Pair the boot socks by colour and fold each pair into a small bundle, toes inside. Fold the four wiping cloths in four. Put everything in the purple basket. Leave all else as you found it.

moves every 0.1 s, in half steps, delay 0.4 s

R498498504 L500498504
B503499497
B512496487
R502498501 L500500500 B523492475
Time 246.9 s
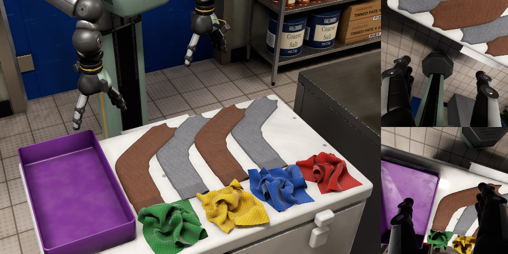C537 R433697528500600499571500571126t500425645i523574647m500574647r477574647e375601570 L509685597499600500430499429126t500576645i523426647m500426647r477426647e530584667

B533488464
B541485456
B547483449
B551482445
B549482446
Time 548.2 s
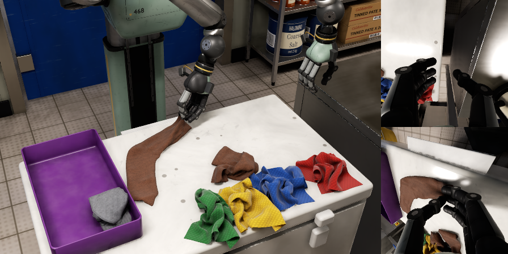C537 R496719558465588468564547560000t500494643i523503644m500511647r477503645e472604560 L597693566500600500590500543034t500526645i523475647m500475647r477475647e590601637

R497500501501500498500
hold
hold
hold
hold
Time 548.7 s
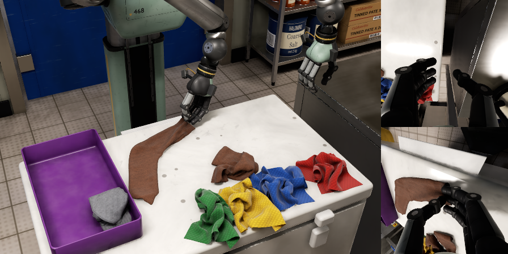C537 R498722560466589469565546561000t500494643i523503644m500511647r477503645e474607560 L597693566500600500590500543034t500526645i523475647m500475647r477475647e590601637

R499498502
R499498502t500500499i500504501m500496498r500504501
R500498504t500489501i500513502m500505499r500513502
R500496504t500482502i500518502m500511499r500519502
Rt500482502i500516502m500513500r500516501
R499498502t500488501i500510501m500509500
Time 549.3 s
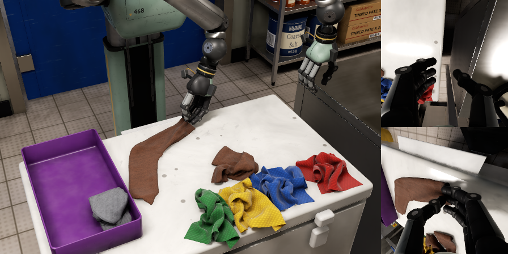C537 R498722560466589469565546561000t500494643i523503644m500511647r477503645e473607559 L597693566500600500590500543034t500526645i523475647m500475647r477475647e590601637

R500498504
R500496504r500502500
hold
R499498502
R500498504
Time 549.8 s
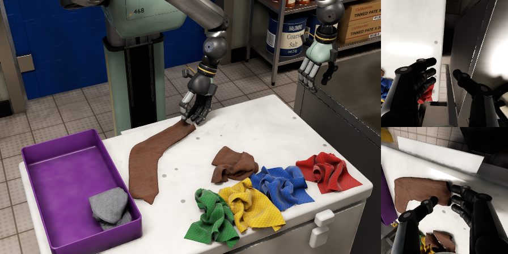C537 R499722560466589469565546561028t500476645i523522647m500523647r477522646e474607560 L597693566500600500590500543034t500526645i523475647m500475647r477475647e590601637

Re501510496
hold
R497498501
hold
hold
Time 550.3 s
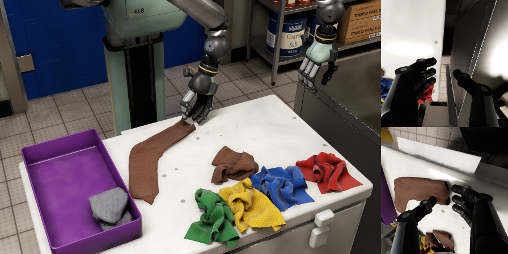C537 R499722561466589469565546561030t500475645i523523647m500523646r477523647e474608560 L597693566500600500590500543034t500526645i523475647m500475647r477475647e590601637

R505486508503500497500
R510472513507500492500
R508466512508502490500
R503468508508502490500t500498500i500502500m500502500r500502500
R500470504508500490500
R498468499508500490500
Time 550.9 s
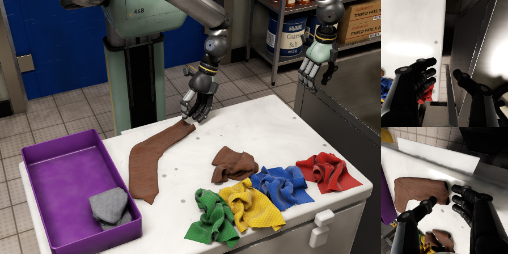C537 R500721562467589470565545561030t500475645i523523647m500523646r477523647e474607559 L597693566500600500590500543034t500526645i523475647m500475647r477475647e590601637

R491470490510500491500
R484470481510498491500
R477468465510498491500
R473466453510498491500
R466468444511498489500
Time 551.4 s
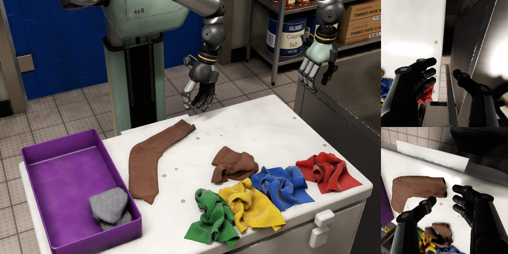C537 R502712563475594477569534564033t500474645i523525647m500525647r477524647e465601554 L597693566500600500590500543034t500526645i523475647m500475647r477475647e590601637

R464470439509498488500
R461472434508496490500e416484468
R461476434510496491500e418488473
R462480436510498491500e421496476
R464486437508502490500e429502479
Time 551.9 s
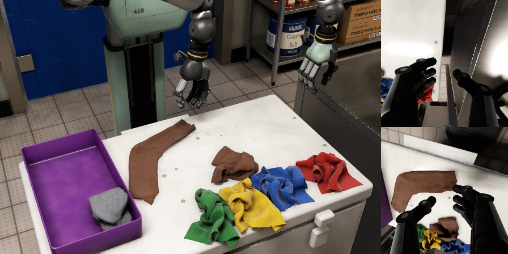C537 R496704553484598486570521568033t500474645i523525647m500525647r477525647e447595543 L597693566500600500590500543034t500526645i523475647m500475647r477475647e590601637

R465488440505506493500
R464490439504510495500
R463492441504510495500
R462492436504510495500
R462492436503512497500
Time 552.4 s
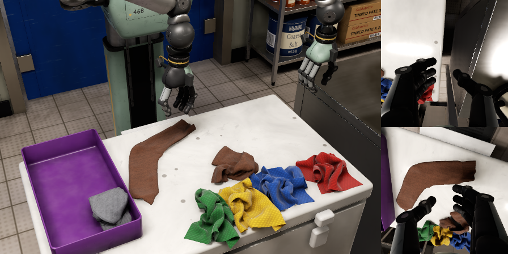C537 R487698536494600494571509570033t500474645i523525647m500525647r477525647e425593536 L597693566500600500590500543034t500526645i523475647m500475647r477475647e590601637

R461494434503512497500
R459496433501510496500e469506497
R461498435501510496500
R475496460
hold
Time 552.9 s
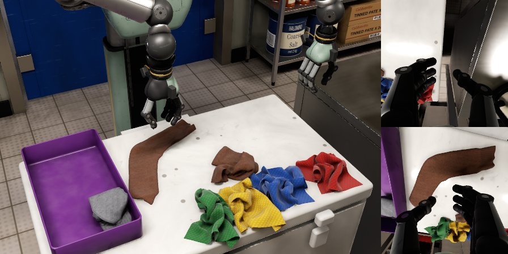C537 R478696519497600498577503563033t500474645i523525647m500525647r477525647e412595533 L597693566500600500590500543034t500526645i523475647m500475647r477475647e590601637

hold
hold
hold
hold
R502500501
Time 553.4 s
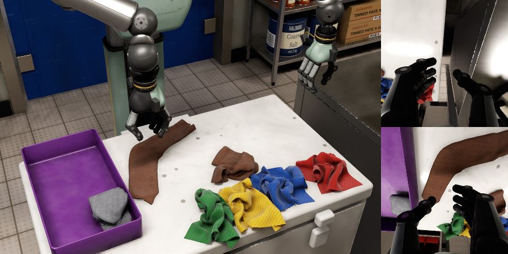C537 R470696506500600500581500558033t500474645i523525647m500525647r477525647e405596532 L597693565500600500590500543034t500526645i523475647m500475647r477475647e590601637

hold
hold
hold
R537504488501508498500t500499500i500501500m500501500r500501500
R576508476501516498500
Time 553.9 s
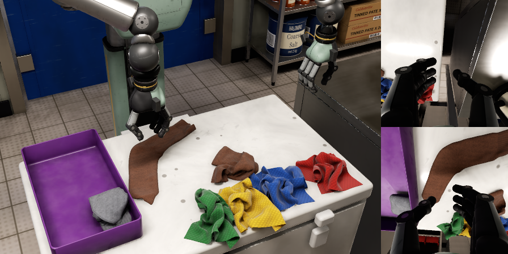C537 R471696506500600500581500558033t500474645i523525647m500525647r477525647e406596532 L597693565500600500590500543034t500526645i523475647m500475647r477475647e590601637

R594514474500518500500
R589516474500518500500
R577518478500518500500
R567518481498518499500
R560520484498518499500
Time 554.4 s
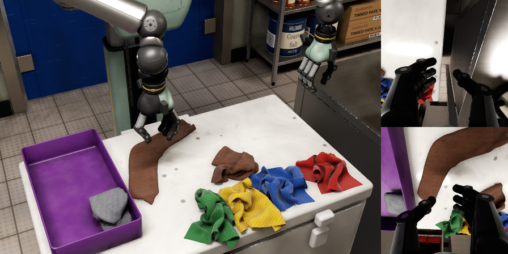C537 R479697503500600501584499554034t500473645i523525647m500525647r477525647e414598531 L596693566500600500590500543034t500526645i523475647m500475647r477475647e590601637

R554520487498518499500
R549524489498518499500
R542526492499518497500
R532528495499514497500
R526530499500508500500
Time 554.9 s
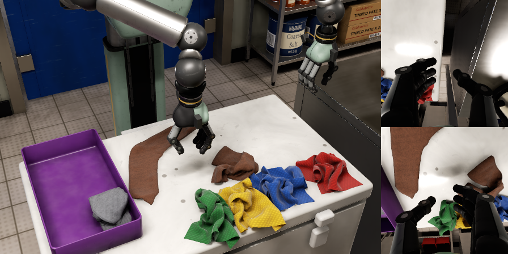C537 R501702497500600501592500538035t500473645i523526647m500526647r477526647e437607533 L597693566500600500590500543034t500526645i523475647m500475647r477475647e590601637

R523534500500506500500
R521536502
R513534501498504499500
R506532502
R499528502
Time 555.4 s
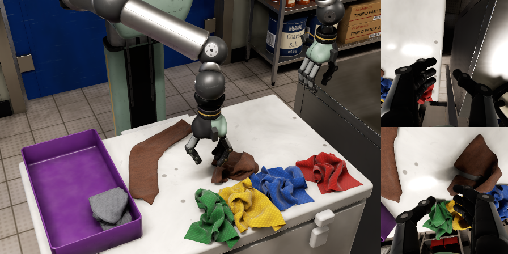C537 R512710495500600501597500525035t500473645i523526647m500526647r477526647e451617536 L597693565500600500590500543034t500526645i523475647m500475647r477475647e590601637

R497524503
R497522503
R497520503
R497516503
R497514503
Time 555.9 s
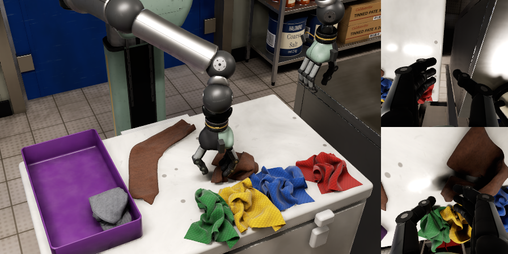C537 R516719495500600500597500523035t500473645i523526647m500526647r477526647e456624538 L597693566500600500590500543034t500526645i523475647m500475647r477475647e590601637

hold
R496502500
Ri500501500
hold
hold
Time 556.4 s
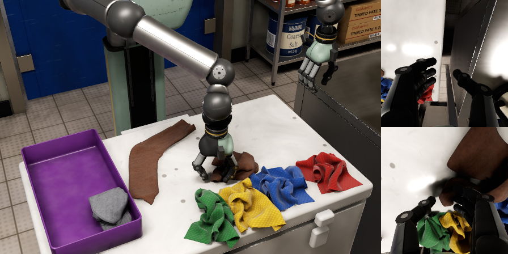C537 R516725495500600500597500523035t500473645i523525647m500526647r477526647e457628538 L597693566500600500590500543034t500526645i523475647m500475647r477475647e590601637

hold
R493498502
hold
hold
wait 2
R495500502
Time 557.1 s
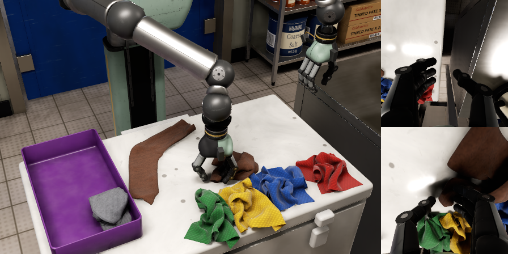C537 R516725495500600500597500523035t500473645i523526647m500526647r477526647e457628537 L597693566500600500590500543034t500526645i523475647m500475647r477475647e590601637

R495502502
hold
hold
R497502503
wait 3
R497502503t500501500
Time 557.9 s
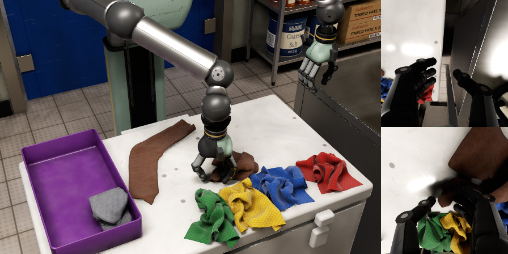C537 R516725495500600500597500523035t500473645i523526647m500526647r477526647e456628537 L597693566500600500590500543034t500526645i523475647m500475647r477475647e590601637

R499502504t500504499i500498500m500498500r500498500
Rt500501500i500499500m500499500
R499502502t500503500i500497500m500497500r500497500
R501502503t500503500i500499500m500499500r500499500
R500502504t500507498i500497500m500497499r500497499
R499502504t500511497i500496500m500495499r500494499
R499502504i500496500m500495499
R500502504t500507498i500496500m500495499r500495499
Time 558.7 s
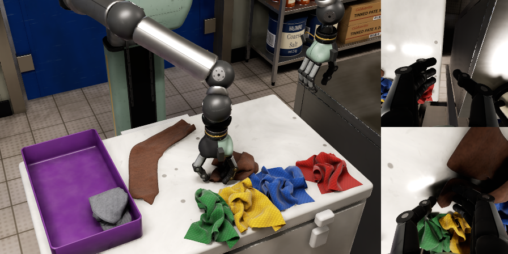C537 R516725495500600500597500523031t500475645i523523646m500523646r477523647e458629538 L597693566500600500590500543034t500526645i523475647m500475647r477475647e590601637

Rt500505499i500496500m500496500r500496500
R499502502t500504499m500496500r500497499
R499502502t500504500i500497500r500497500
R500502504i500497500m500497499r500497499
R499502504t500503500m500497500r500497500
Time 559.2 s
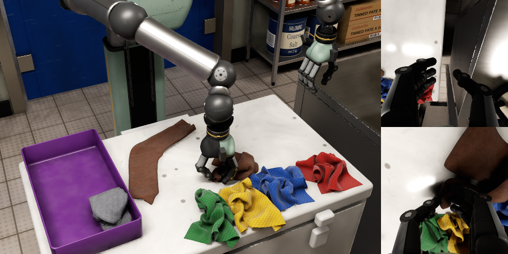C537 R518725495500600500597500523014t500485642i523518645m500518645r477517645e459629539 L597693566500600500590500543034t500526645i523475647m500475647r477475647e590601637

R499502504t500503500i500498501m500497500r500497500
R499502504t500503499i500498500r500497500
R499502502t500503499i500498500m500497499
R499504502t500503499i500498500r500497499
R499502504m500497500r500498500
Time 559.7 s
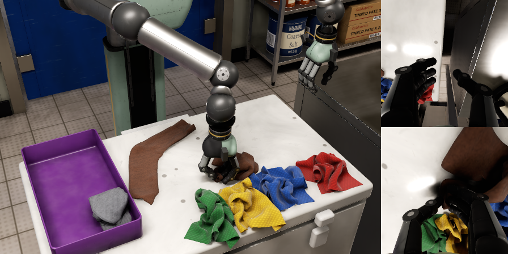C537 R519726495500600500597500523005t500490642i523513644m500513645r477513645e460630539 L597693566500600500590500543034t500526645i523475647m500475647r477475647e590601637

R499502504
Rt500503500r500499500
Ri500499501r500499500
Rm500497499
Rt500504499i500499501r500498500
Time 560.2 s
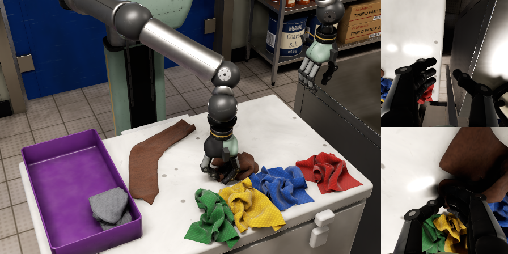C537 R519726495500600500597500523001t500492641i523510644m500511645r477510645e461631540 L597693566500600500590500543034t500526645i523475647m500475647r477475647e590601637

Rm500496499
Rr500498500
Rt500504499i500499501m500495499
Rt500505498i500499500
Rr500499500
R495496502i500499500m500494498r500499500
R494494504
R494490504r500499500
R494484504i500499500
R494478504
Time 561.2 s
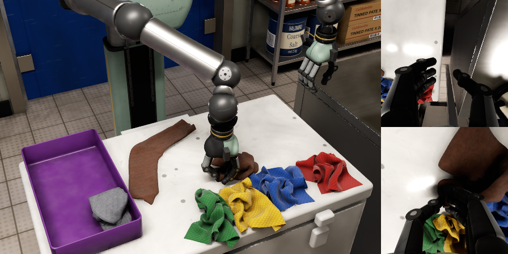C537 R520726495500600500597500523001t500493643i523507644m500511646r477507645e461631540 L597693566500600500590500543034t500526645i523475647m500475647r477475647e590601637

R493474506496498499500
R495468509493494497500t500506498
R494464510491490496500
R493458512489490496500r500499500
R494454517487490495500i500499500m500493498
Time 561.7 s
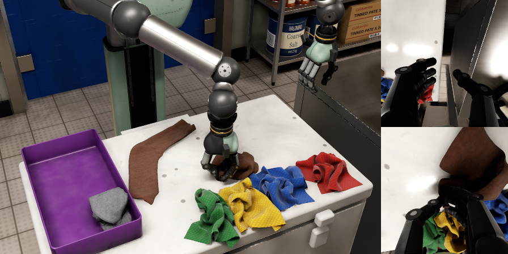C537 R519722496500600500597500523001t500493643i523507644m500511646r477506645e459627539 L597693566500600500590500543034t500526645i523475647m500475647r477475647e590601637

R495450519487490495500
R497446520489488496500
R497444520489488496500t500506497i500499500
R495444519489490496500
R494444517487490495500e481458505
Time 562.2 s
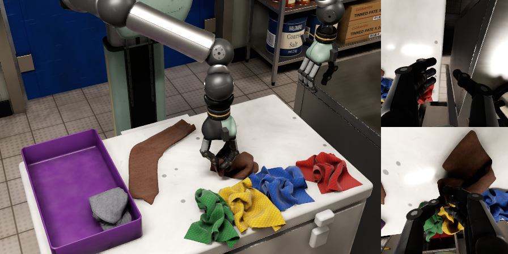C537 R519713498504600491595499530001t500494643i523506644m500512647r477505645e451618536 L597693565500600500590500543034t500526645i523475647m500475647r477475647e590601637

R494446517486490497500
R495444518488490498500
R495442518488492498500
R495438518486492497500
R495438518484492496500
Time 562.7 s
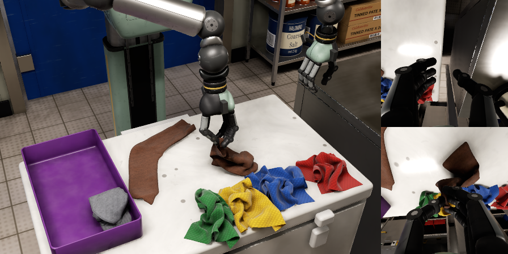C537 R518698503509597480592499540000t500494643i523505644m500512647r477505645e442606535 L597693566500600500590500543034t500526645i523475647m500475647r477475647e590601637

R495436518486492497500
R494434517486494497500e486458520
R494432517486492497500e487458523
R496434516486492497500e485462522
R495434513486492497500
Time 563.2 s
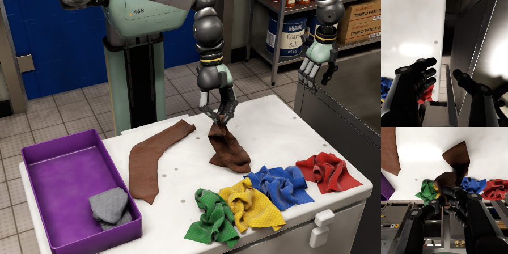C537 R518681508515593467588503548000t500494643i523505644m500512647r477505645e435593539 L597693566500600500590500543034t500526645i523475647m500475647r477475647e590601637

R494436510486492497500m500492497
R494440510485494499500
R493442508487494501500
R493442508488494504500e497466531
R490442505490494505500e497458542
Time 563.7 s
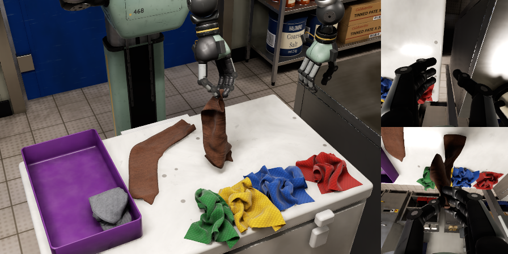C537 R517665511520588457585507553000t500494643i523505644m500512647r477505645e431584544 L597693566500600500590500543034t500526645i523475647m500475647r477475647e590601637

R484444502489496506500e495460541
R480444501489496506500e492468531
R477446498489496506500e491476524
R474446494489494506500e487480523
R472448494489494506500e483482521
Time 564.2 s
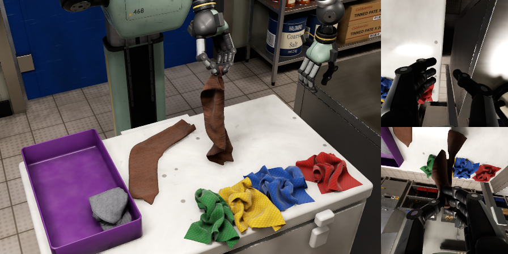C537 R516648513521583448581515557000t500494643i523505644m500512647r477505645e428572554 L597693566500600500590500543034t500526645i523475647m500475647r477475647e590601637

R471448493489496506500e484482520
R471450493489496506500e482482519
R469450490489496506500
R475460493492496505500
R486480497
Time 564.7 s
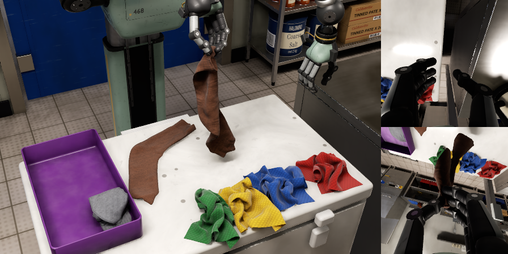C537 R510633511519578440577526559000t500494643i523505644m500512647r477505645e423566560 L597693565500600500590500543034t500526645i523475647m500475647r477475647e590601637

hold
hold
hold
hold
hold
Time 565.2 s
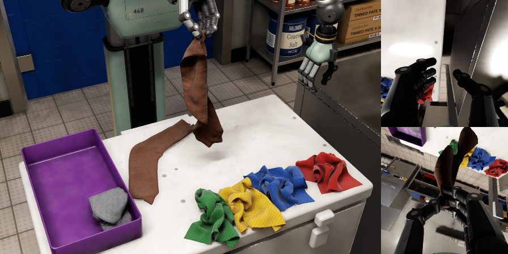C537 R505624509517575436574533559000t500494643i523505644m500512647r477505645e419563563 L597693566500600500590500543034t500526645i523475647m500475647r477475647e590601637

hold
hold
hold
hold
hold
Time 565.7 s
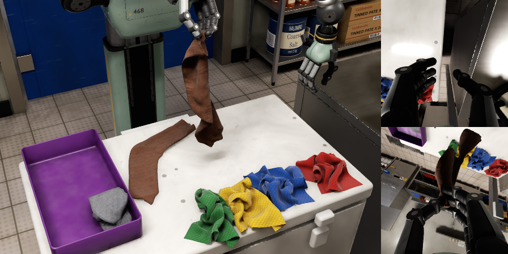C537 R505624509517575436574533559000t500494643i523505644m500512647r477505645e419563563 L597693566500600500590500543034t500526645i523475647m500475647r477475647e590601637

hold
hold
hold
hold
hold
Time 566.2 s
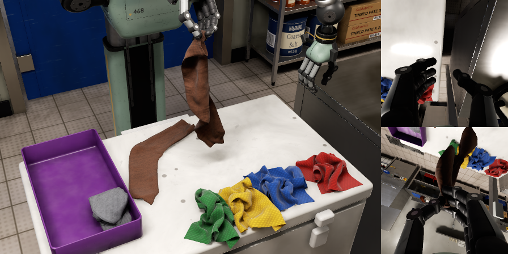C537 R505624509517575436574533559000t500494643i523505644m500512647r477505645e419563563 L597693566500600500590500543034t500526645i523475647m500475647r477475647e590601637

hold
hold
hold
hold
hold
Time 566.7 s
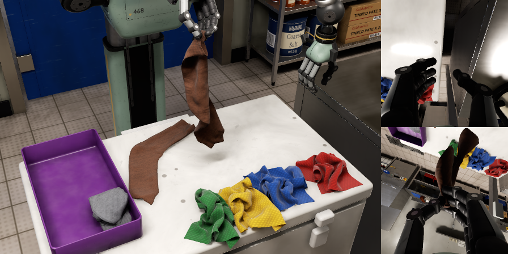C537 R505624509517575436574533559000t500494643i523505644m500512647r477505645e419563563 L597693566500600500590500543034t500526645i523475647m500475647r477475647e590601637

hold
hold
hold
hold
hold
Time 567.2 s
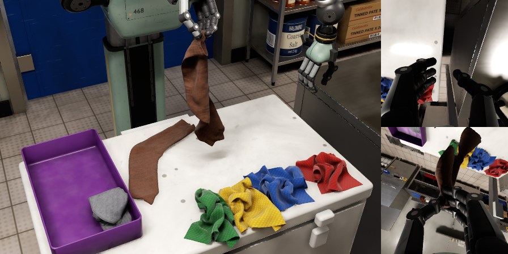C537 R505624509517575436574533559000t500494643i523505644m500512647r477505645e419563563 L597693566500600500590500543034t500526645i523475647m500475647r477475647e590601637

hold
hold
hold
hold
R492500499
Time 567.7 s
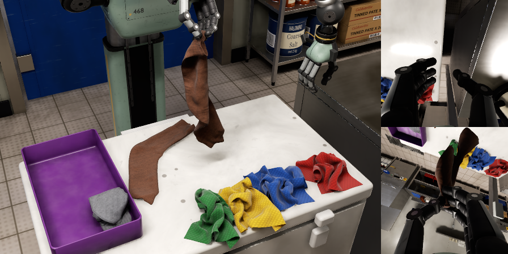C537 R505624509517575436574533559000t500494643i523505644m500512647r477505645e419563563 L597693566500600500590500543034t500526645i523475647m500475647r477475647e590601637

R477502482498502499500
R461504463499504497500
R455506457501506498500
R453508456500506500500
R456508459500506500500e477508487
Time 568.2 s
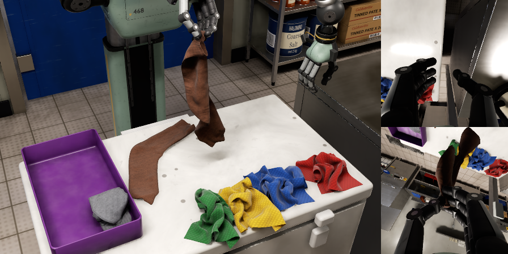C537 R503624508517574435574534558000t500494643i523505644m500512647r477505645e418563562 L597693566500600500590500543034t500526645i523475647m500475647r477475647e590601637

R459508463500506500500
R462506466498506499500
R461510468498506499500
R461512468501506498500
R465512469501506498500
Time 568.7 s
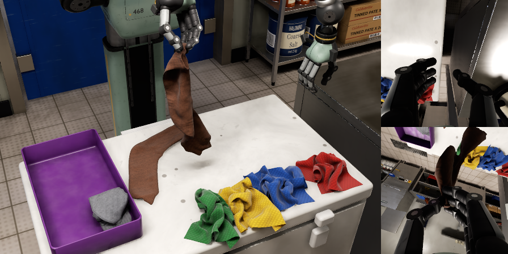C537 R492627496514574435577533554000t500494643i523505644m500512647r477505645e410566558 L597693565500600500590500543034t500526645i523475647m500475647r477475647e590601637

R465514469
R469514475498504499500
R468514477498506499500
R471514480500506500500e494506493
R473514481500506500500
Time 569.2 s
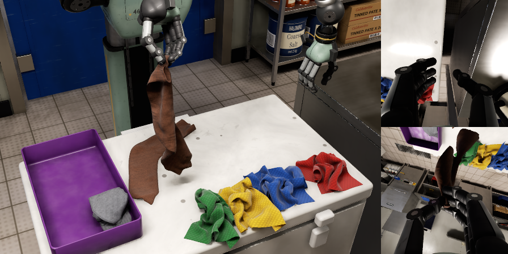C537 R484630488512574434580532550000t500494643i523505644m500512647r477505645e405568555 L597693565500600500590500543034t500526645i523475647m500475647r477475647e590601637

R476514484501506498500r500499500
R478516485501506498500
R477516487500506500500
R478516489498506499500
R481518495498506499500
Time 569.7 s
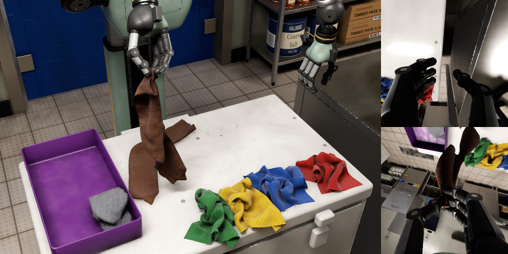C537 R476634481509574433583532546000t500494643i523505644m500512647r477505645e401571552 L597693566500600500590500543034t500526645i523475647m500475647r477475647e590601637

R482520495500504500500
R482522495500504500500
R484524496500504500500
R486526497500506500500
R489524496500506500500
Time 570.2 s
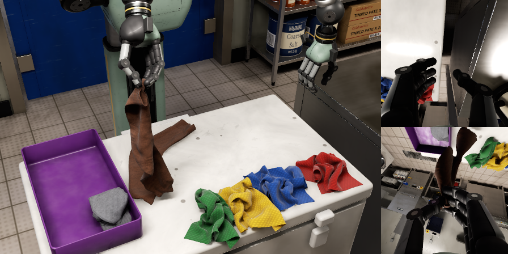C537 R471639478505574433585532542000t500494643i523505644m500512647r477504645e399573550 L597693565500600500590500543034t500526645i523475647m500475647r477475647e590601637

R492524499500504500500
R495520502
R495518507500502500500e508502497
R495516513
R495516519
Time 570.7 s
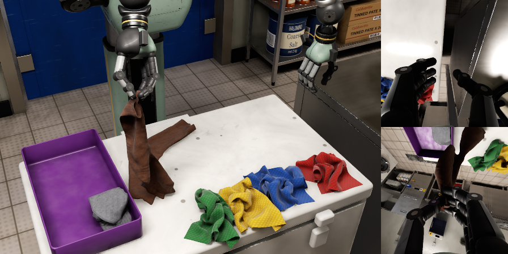C537 R468646476502574433587532538000t500494643i523505644m500512647r477504645e398576547 L597693565500600500590500543034t500526645i523475647m500475647r477475647e590601637

R493516525
R494516528
R494518528
R494520528503502499500
R495524530503504499500
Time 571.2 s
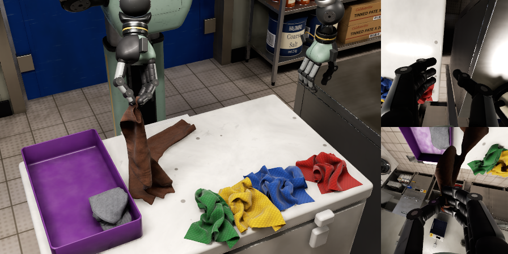C537 R467651479502574433587532537000t500494643i523505644m500512647r477504645e399576547 L597693566500600500590500543034t500526645i523475647m500475647r477475647e590601637

R494528532503506499500
R495532536504506501500
R493532540504506501500e518500498
R494532543504506500500e518500498
R494532543504506500500e519502496
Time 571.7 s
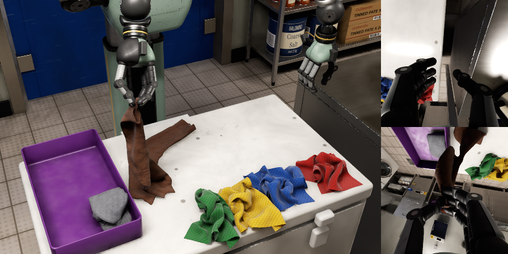C537 R466657487501575434588531536000t500494643i523505644m500512647r477504645e398577546 L597693565500600500590500543034t500526645i523475647m500475647r477475647e590601637

R496534544504504500500e522504493
R496534544504504500500
R497528542504506500500
R498524544504510500500e535490509
R499522547504514500500e544480519
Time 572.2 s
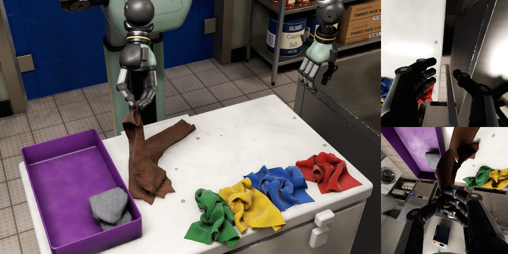C537 R465666497497577436590530532000t500494643i523505644m500512647r477504645e402577546 L597693566500600500590500543034t500526645i523475647m500475647r477475647e590601637

R499518547507516498500e543486517
R502516550507518498500e541492510
R502516550507520498500e544490515
R502516550507520498500e546486524
R504514551507518498500e542490518
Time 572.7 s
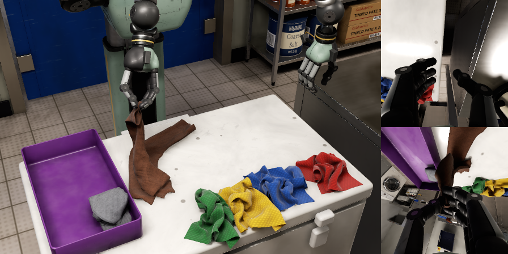C537 R465674509492580440593528525000t500494643i523505644m500512647r477504645e410575547 L597693565500600500590500543034t500526645i523475647m500475647r477475647e590601637

R507512550507518498500e536500507
R510516547508518497500e536506501
R510518540508518497500e535510498
R513518537507518498500e536514497
R516522532507516498500
